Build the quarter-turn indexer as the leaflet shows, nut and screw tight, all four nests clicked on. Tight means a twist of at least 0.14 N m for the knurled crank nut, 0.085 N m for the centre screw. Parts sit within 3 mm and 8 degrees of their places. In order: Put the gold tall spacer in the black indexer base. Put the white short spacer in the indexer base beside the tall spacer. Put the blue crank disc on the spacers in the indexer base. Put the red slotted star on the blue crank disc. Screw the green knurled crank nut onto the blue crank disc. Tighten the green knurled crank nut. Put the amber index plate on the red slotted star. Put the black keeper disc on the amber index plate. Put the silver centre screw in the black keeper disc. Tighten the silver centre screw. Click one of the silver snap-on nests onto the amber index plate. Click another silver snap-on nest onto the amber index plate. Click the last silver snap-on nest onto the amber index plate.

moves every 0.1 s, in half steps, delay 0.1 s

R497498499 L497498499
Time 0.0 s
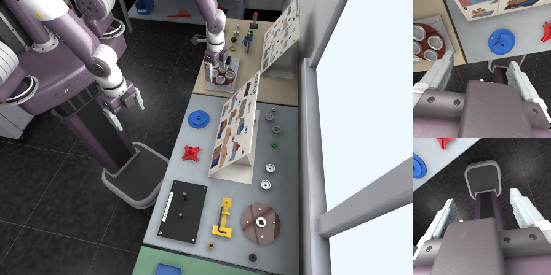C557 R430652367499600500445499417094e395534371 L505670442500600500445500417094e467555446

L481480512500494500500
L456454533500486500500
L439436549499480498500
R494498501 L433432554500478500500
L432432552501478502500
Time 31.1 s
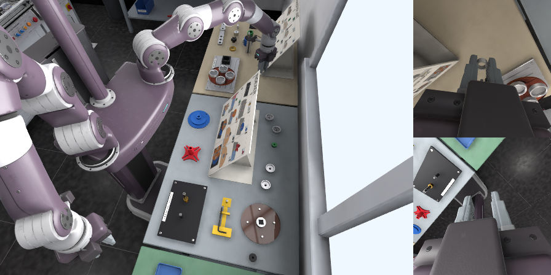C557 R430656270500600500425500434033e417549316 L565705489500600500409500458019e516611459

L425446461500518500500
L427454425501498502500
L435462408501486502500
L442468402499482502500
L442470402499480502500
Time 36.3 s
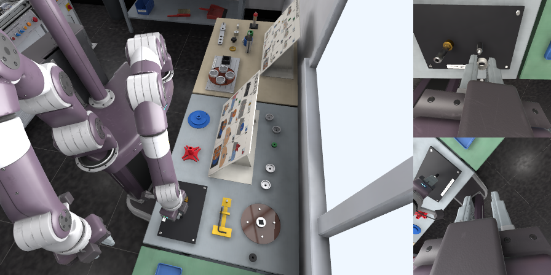C557 R429657269500600500425500434033e417549316 L468713305500600500463499407019e460602348

L508520506
L507520504499500498500
L504516505
L499514504
L499514502
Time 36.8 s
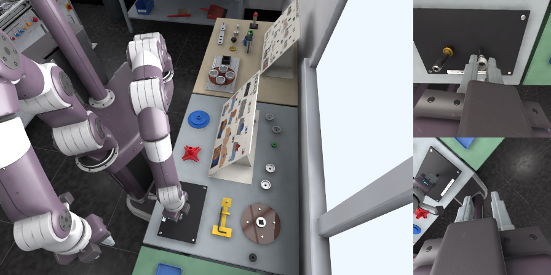C557 R430657269500600500425500434033e417549316 L470718305500600500463500407019e461606348

L501516502
L500510500
hold
L499498502
hold
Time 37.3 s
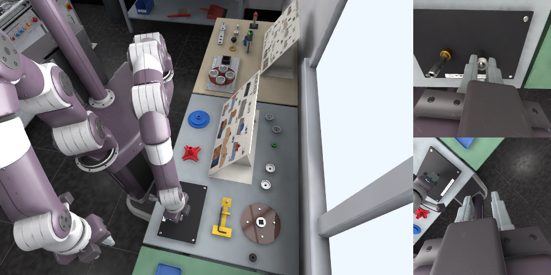C557 R429657269500600500425500434033e417549316 L470721305501600500463500407019e461608347

hold
hold
L499534502
L499564502
L500558500
L501528502
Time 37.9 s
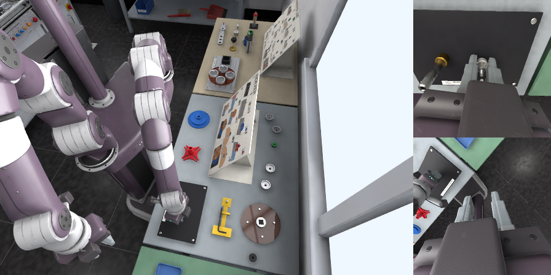C557 R429657269500600500425500434033e417549316 L469729305500600501463501407019e461614346

hold
L501500502
hold
hold
L501498502500500500514
hold
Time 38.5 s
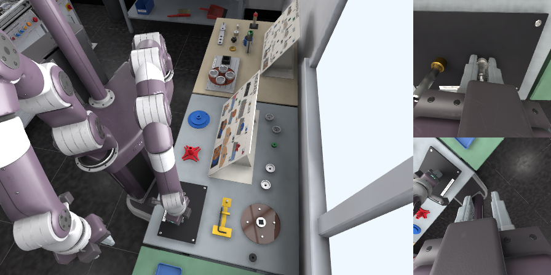C557 R429657269500600500425500434033e417549316 L469731305500600500463500407019e461617346

hold
hold
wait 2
L499452502
L501408504500502500505
L510392512500512500500
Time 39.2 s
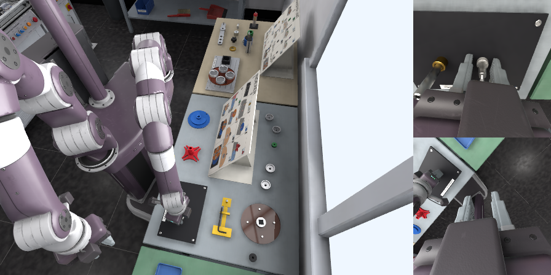C557 R430657269500600500425500434033e417549316 L470728306500600500463500407033e461614346

L520406528500522500504
L528432555500530500500
L532458578502534499505
L529478598502536499500
L527488605501534498505
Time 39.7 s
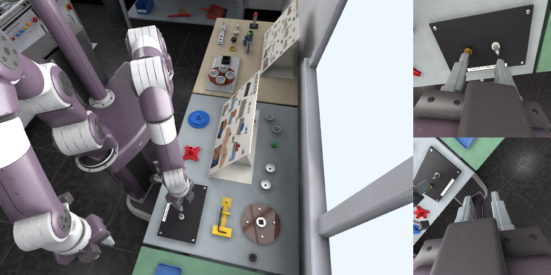C557 R429657269500600500425500434033e417549316 L475707315501600499445499416047e464592354

L526496609501534498500
L525500611501534498500
L523500612499534498500
L523500612499532498500
L525500611502532499500
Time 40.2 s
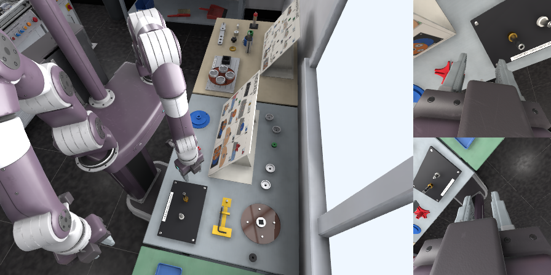C557 R429657269500600500425500434033e417549316 L481706343501600498422500437052e471583364

Re500502500 L525502611502534499500e552486529
Re500504500 L523502612500534500500e557492534
L522502610499532498500e556496551
L522502610499530496500e556502561
L516504612499528496500
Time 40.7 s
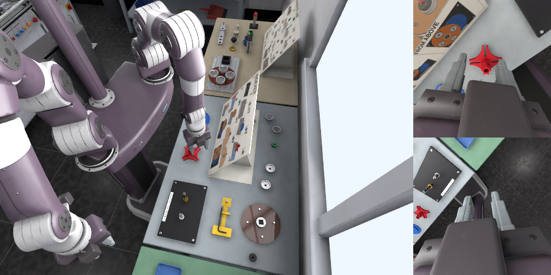C557 R429657269500600501425500434033e417550316 L487707371501600496407499463052e485580375

L510510611497524497500
L504516613495520497500
L497518611493516498500
L491522608493512498500
L484526608491506498500
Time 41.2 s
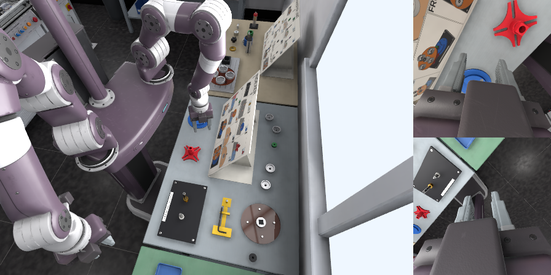C557 R430657269500600500425500434033e417550316 L489711402501599489401499484052e506587406

L481528605489502497500
L479528603489502497500
L479528595491502496500
L484518561
L492506523500500500500
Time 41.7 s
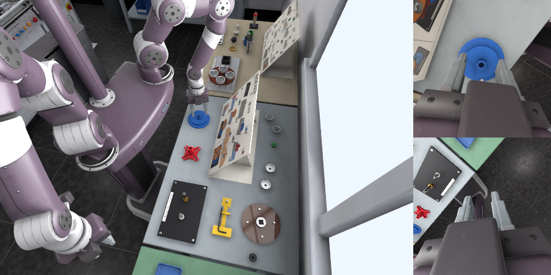C557 R430656270500600500425500434033e417550316 L484717425503598479401500487052e505596447

hold
L501498498
hold
hold
L498510501500514500496
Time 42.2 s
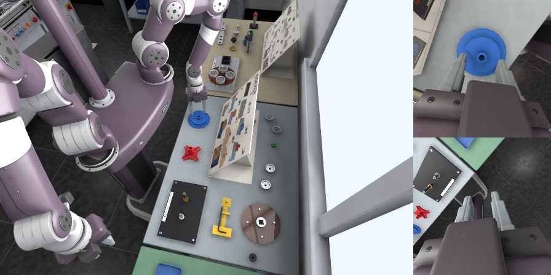C557 R430657269500600500425500434033e417550316 L484718428503598479401500487052e503597452

L498520499499530498492
L495530495500536500500
L497536497502530499494
L498540499502518499500
L498538499
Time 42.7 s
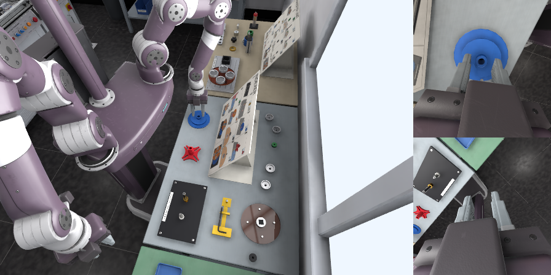C557 R429657269500600500425500434033e417550316 L483724428498598479400500509038e505603450

L498524501
hold
hold
L499498498500500500462
hold
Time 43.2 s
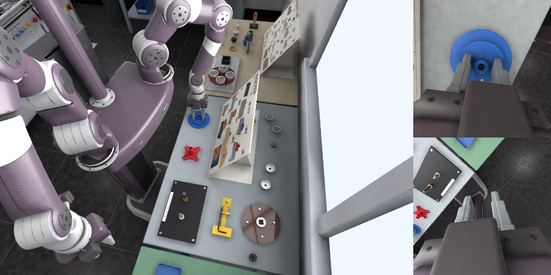C557 R430657269500600500425500434033e417550316 L483730428498598480401500512038e506609450

hold
hold
L498496501
L498486501
L500474500
L500458500
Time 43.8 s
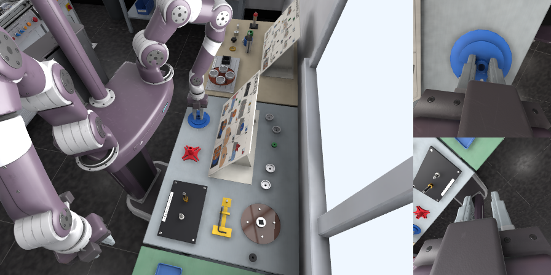C557 R430657269500600500425500434033e417550316 L483729428498598479401500512023e506608450

L498450501
L498464501
hold
hold
hold
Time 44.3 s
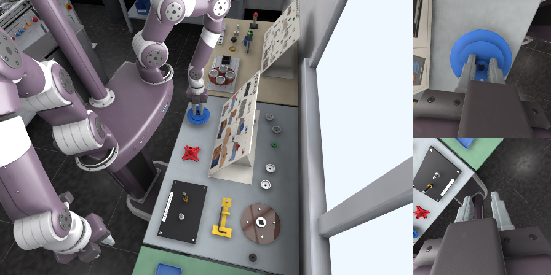C557 R429657269500600500425500434033e417550316 L483721428498598480401500512023e504599449

hold
hold
hold
L498498499
hold
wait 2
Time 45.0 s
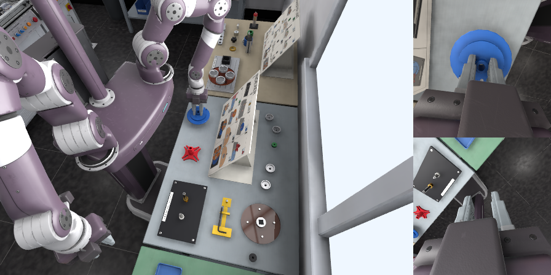C557 R430657269500600500425500434033e417550316 L483721427498598480401500512023e504599449

Re500502500 L496476462510522497500e520480416
Re500504500 L491456424517546495500e521456322
L488448404521556494500
L487450402519556493500
L485456400514558492500
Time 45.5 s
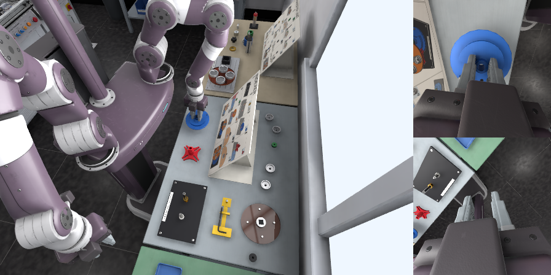C557 R430657269500600500425500434033e417550317 L482713413497600493409500541023e506591419

L484464398507560494500
L486472396501562496500
L487478394499562498500
L487482392498562501500
L488482389499562502500
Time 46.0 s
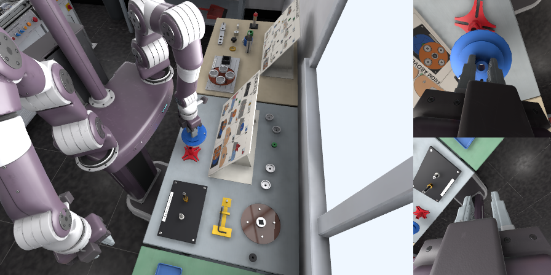C557 R429657269500600500425500434033e417550317 L478705385501600501444500583023e483579382

L488480389499562502500
L490480391498562501500
Re500502500 L491482393498564501500e469492457
Re500504500 L489484393498562501500e475498453
L484488390497562503500
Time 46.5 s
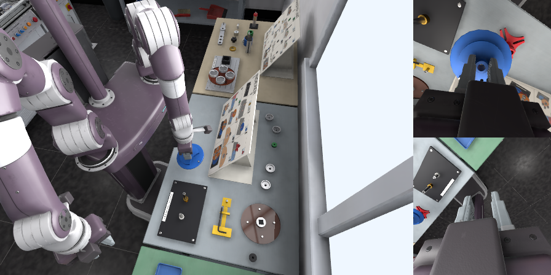C557 R429657269500600500425500434033e417550317 L475701354500600501502499600023e469576368

L486492388498562507500
L485500392501562510500
L485508394504562513500
L485512392504562515500
L487514394506562515500
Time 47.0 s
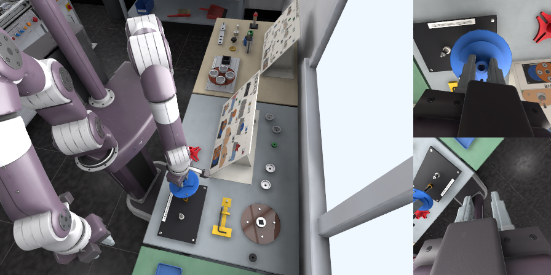C557 R429657269500600500425500434033e417550317 L471702325492599507556499583023e466586357

L487516394508562512500
L487516402507558510500
L492508440504536507500
L499500480
L502496499498502501500
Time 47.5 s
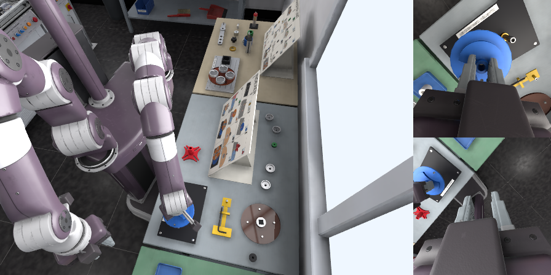C557 R429657269500600500425500434033e417550317 L469705306488598518583500556023e464603347

hold
hold
hold
L501502504500502500500
L502506508
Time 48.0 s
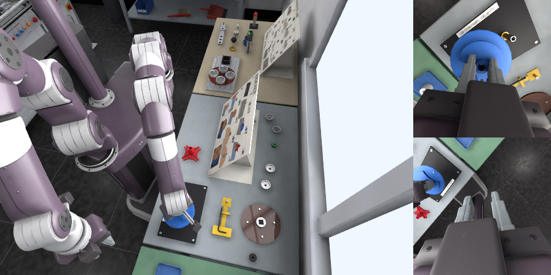C557 R429657269500600500425500434033e417550317 L469705306488598517583500555023e464604347

L502516508499502498500
L501526504
L499534502
L499534502500500500500
L499528502
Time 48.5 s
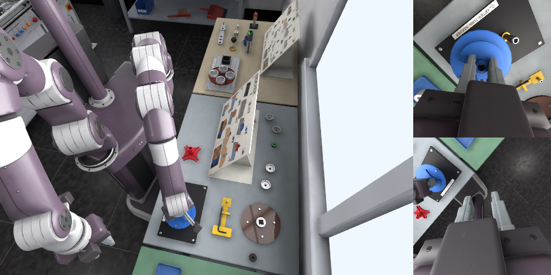C557 R429657269500600500425500434033e417550317 L469712307489598518584500554023e464608346

L499520502
L501508502
hold
hold
L499498502
L499502502
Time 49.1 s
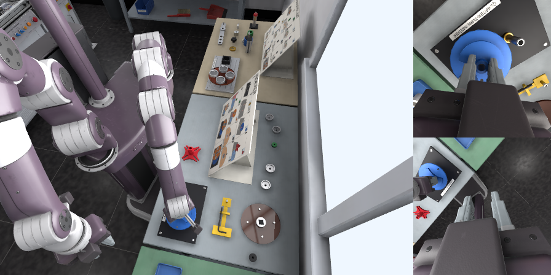C557 R430657269500600500425500434033e417550317 L469716307489598517584500554023e464612346

L499522502
L499542502
L497546505
L502524506
L504508505
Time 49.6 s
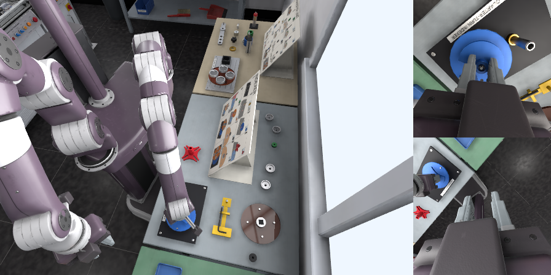C557 R429657269500600500425500434033e417550317 L469723306489598517584500554023e464618345

hold
hold
hold
L504500505502500499515
hold
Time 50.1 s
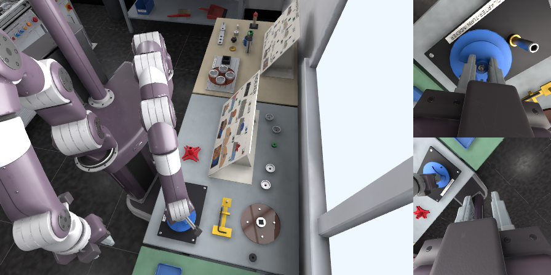C557 R429657269500600500425500434033e417550317 L469724307489598517584500554023e464619345

L501498504
hold
hold
hold
hold
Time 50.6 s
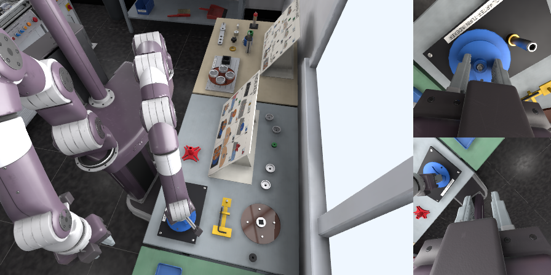C557 R429657269500600500425500434033e417550317 L469724307489598518584500554038e464620345

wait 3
L499498504
hold
hold
L501498504
hold
L499490504500500500503
L500456508500494500500
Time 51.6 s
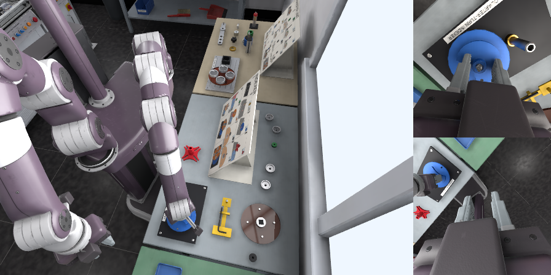C557 R429657269500600500425500434033e417550317 L470724307489598518584500554038e465619345

L504418515500484500503
L512408534498462501500
L519416555500440500504
L524426566500428500500
L525434568501426498503
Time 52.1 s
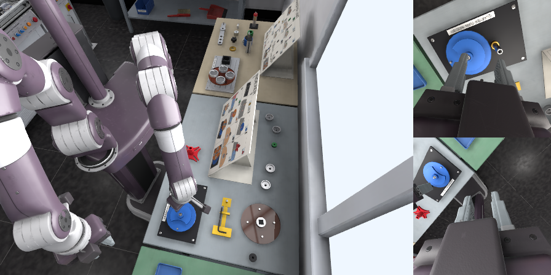C557 R429657269500600500425500434033e417550317 L472705315484598512562500578049e467599350

L523444566501424496500
L520454563500424494500
L517468560499424490500
L514480556502426485500
L510492557504426484500
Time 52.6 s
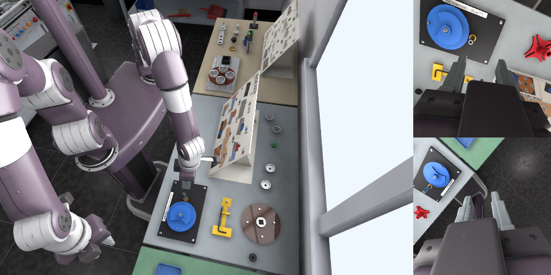C557 R429657269500600500425500434033e417550317 L477694331486599499499500600052e471579364

L506504560506426484500
L501518572506424486500
L500526581506424490500
L498536590505426495500
L496542597503428497500
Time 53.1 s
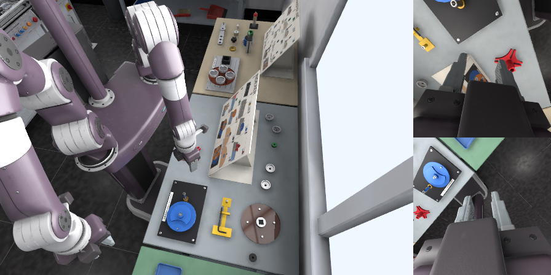C557 R429657269500600500425500434033e417550317 L478698349499600499436500577052e470574369

Re500502500 L492546600503430497500e529528492
L492546598502434499500e537536490
L492550598500436500500
L492546591500438500500
L496526559500460500500
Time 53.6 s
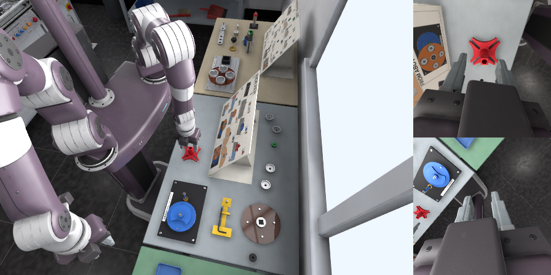C557 R429657269500600500425500434033e417550317 L476711374500600500403500525052e478582368

L497508526
hold
hold
hold
hold
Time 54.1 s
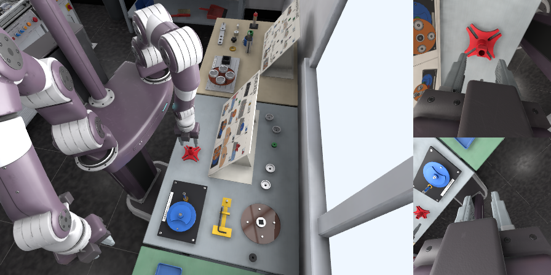C557 R429657269500600500425500434033e417550317 L475713379499600500401499514052e482587369

hold
hold
L500500500
L500502500
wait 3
L498524501499500498485
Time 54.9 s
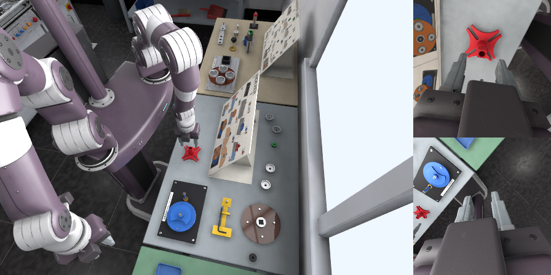C557 R429657269500600500425500434033e417550317 L476713379499600500401499514052e482587369

L498546501501498498479
L498544501
L500530500
L501524502
L499522504
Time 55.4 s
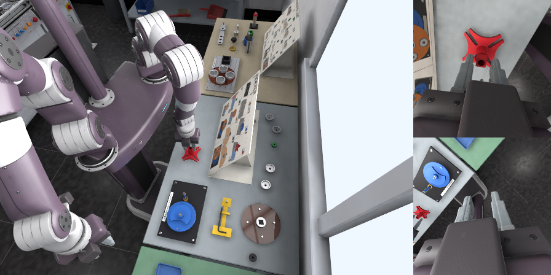C557 R429657269500600500425500434033e417550317 L475722378500600501401500513031e483598365

L499512502
hold
hold
L501500502498500501469
L501500502
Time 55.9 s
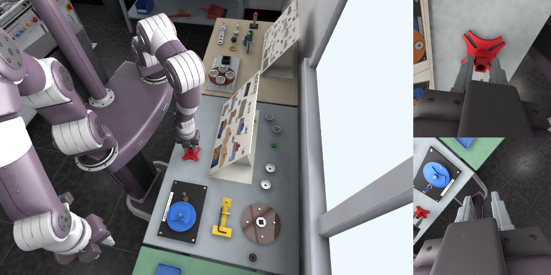C557 R429657269500600500425500434033e417550317 L475725378500600501401500513031e483600364

hold
hold
L499498502
L499488502
L501474502
L501458502
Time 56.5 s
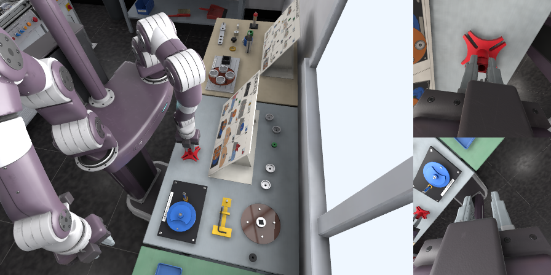C557 R429657269500600500425500434033e417550317 L475723378500600500401500513018e484599365

L501452502
L499466502
hold
hold
hold
L512472470500474500500
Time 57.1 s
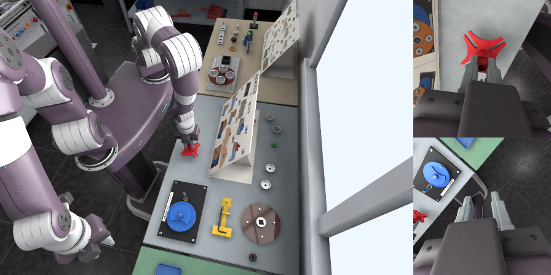C557 R429657269500600500425500434033e417550317 L475716378500600500401500513018e482590367

L525444439500446500500
L529432426500434500500
L524436423498430501500
L516442417498428501500e472456510
L509448412501428502500
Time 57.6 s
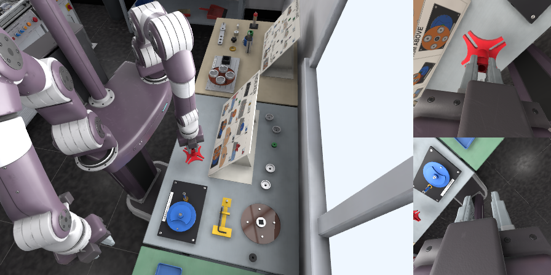C557 R429657269500600500425500434033e417550317 L481703364500600500405500470018e477577370

L498456409500426500500
L483468407498426501500
L473482404498428501500
L469496403498430501500
L468516407498436501500
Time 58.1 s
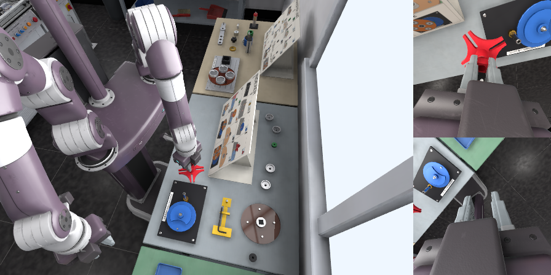C557 R429657269500600500425500434033e417550317 L479694340500600501444501417018e468573367

L469530417498446501500
L480524450498468501500
L493508481496488501500
hold
hold
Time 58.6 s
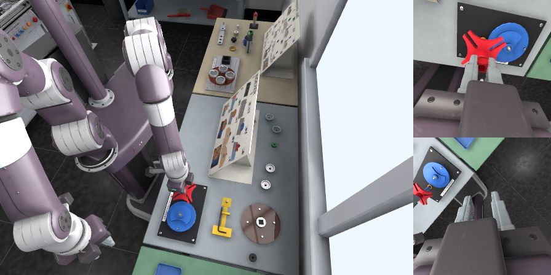C557 R429657269500600500425500434033e417550317 L474698323500600501479501402018e464582358

hold
hold
L496508501
L494516500
L496518501500498500500
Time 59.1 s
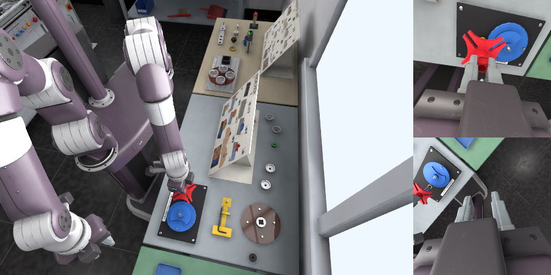C557 R429657269500600500425500434033e417550317 L473699323500600500479500402018e464583357

L499514502
L499514502
L499516502
hold
L499504502
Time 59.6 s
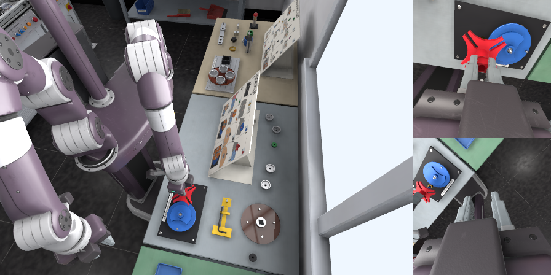C557 R429657269500600500425500434033e417550317 L473703323500600500480500402018e464586356

hold
hold
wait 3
L499496502
hold
hold
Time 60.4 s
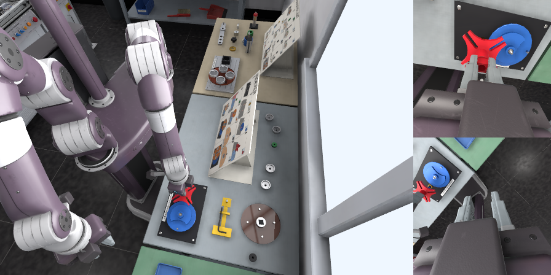C557 R429657269500600500425500434033e417550317 L473704323500600500480500402018e464586356

hold
L498520501
L499540502
L499550502
L499548502
L499534502
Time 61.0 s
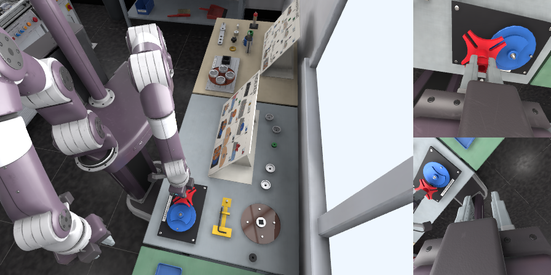C557 R429657269500600500425500434033e417550317 L473712323500600501480501402018e465594352

L499518502
L499510502
L499510502
hold
hold
